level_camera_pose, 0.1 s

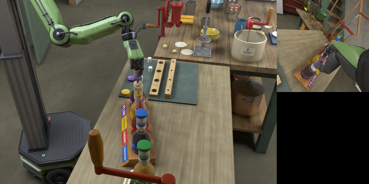R -7 703 1117, 0 100 -1, 32 -1 -95, 16, tips 13 26 124, 17 71 125, 6 45 64, -10 43 56. Base. Camera 941, 0 59 81, 100 1 0
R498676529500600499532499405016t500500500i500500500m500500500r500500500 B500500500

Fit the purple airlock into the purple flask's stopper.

R498680530500600499534500406000t507543479i506455477m500500499
